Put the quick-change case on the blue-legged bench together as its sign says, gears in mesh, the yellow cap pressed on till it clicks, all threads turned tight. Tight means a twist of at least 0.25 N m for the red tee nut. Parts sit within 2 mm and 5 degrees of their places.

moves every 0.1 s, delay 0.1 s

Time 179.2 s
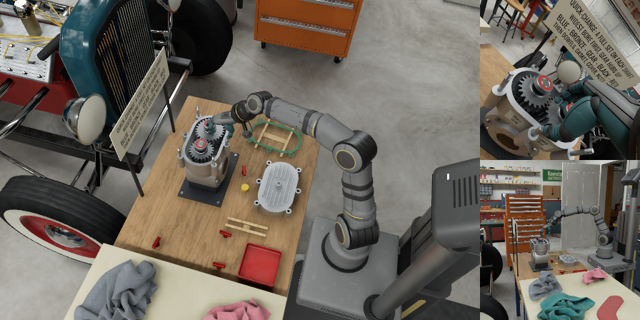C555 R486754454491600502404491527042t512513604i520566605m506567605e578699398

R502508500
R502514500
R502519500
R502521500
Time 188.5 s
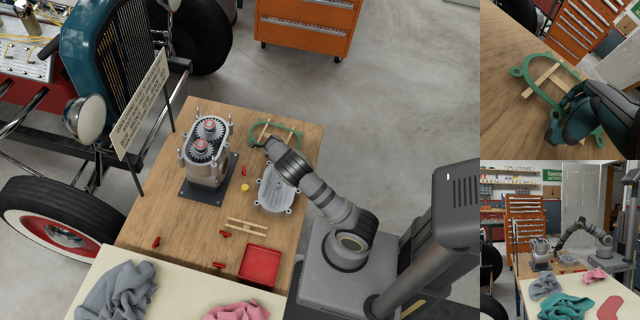C555 R533822487486599506538500593014t514520591i514556592m505536562e543723401

hold
hold
hold
R501497499
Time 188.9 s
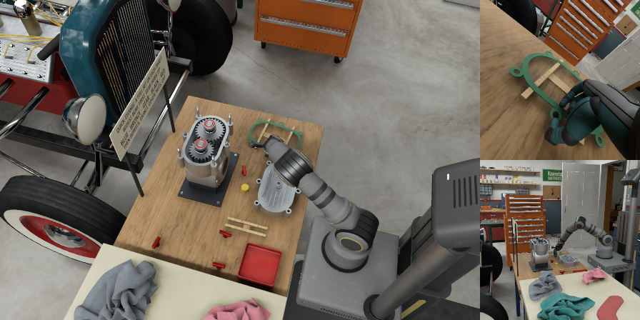C555 R533822487486599506538500593013t514520590i514556591m505536560e543723401

R501491499m500500499
R501482500e504493497
R502476500e507489496
R502474500e507488496
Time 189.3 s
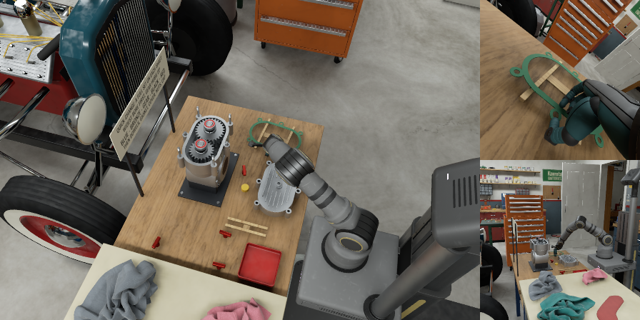C555 R532818487485599506538500593013t514521590i514556592m505536559e545720400

R501476500e505491495
R501484500e502496497
Re499501499
hold
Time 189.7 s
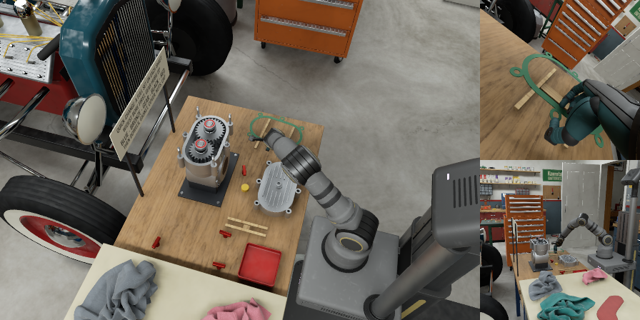C555 R532811487485599506538500593013t514521590i514556592m505536559e547716398

R501501499500501500500
R501501499
hold
hold
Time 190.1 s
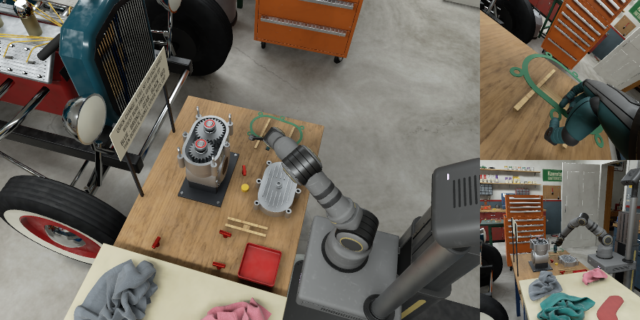C555 R532811487486599506538500592013t514521590i514556592m505536559e547716398

R501495500501497500500
R501488501501494500500
R500476502501490500500
R499467503500486500500
